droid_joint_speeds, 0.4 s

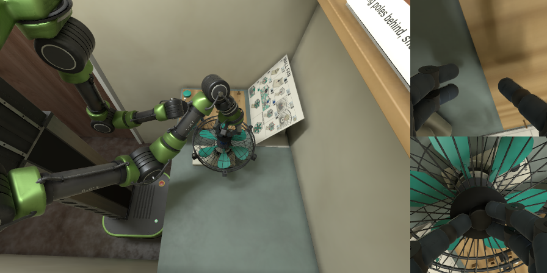R joints -40 41 87 -31 -103 -138, 573 127 241, -6 1 -100, -96 28 6, 14, tips 0 -16 144, 12 15 146, -12 14 147. L joints 1 -15 125 -38 -75 -108, 456 295 59, 34 1 -94, 36 92 14, 40, tips 0 29 146, 12 -28 147, -12 -28 146. Torso joints 609. Base. Camera 498 -269 877, -1 51 -86, 100 3 0

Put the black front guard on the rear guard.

[0.00, 0.00, 0.01, 0.01, 0.01, 0.01, 1.00, 0.000, 0.000, 0.000, 0.000, 0.000, 0.000, 0.000, 0.000, 0.000, 0.00, 0.00, 0.00, 0.00, 0.00, 0.00, 0.69, 0.000, 0.000, 0.000, 0.000, 0.000, 0.000, 0.000, 0.000, 0.000, 0.000, 0.000, 0.000, 0.000]
